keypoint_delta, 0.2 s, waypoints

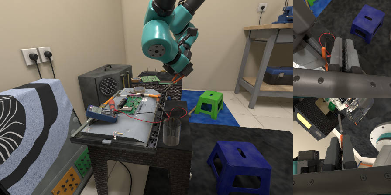R 113 145 586, -32 77 -55, 63 61 49, 7. L 150 127 541, 65 58 49, 36 34 -87, 5. Camera 413, -1 40 92, 100 2 0

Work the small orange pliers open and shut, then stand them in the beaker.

R487503510522499488516493484 L500501500498497505502501496
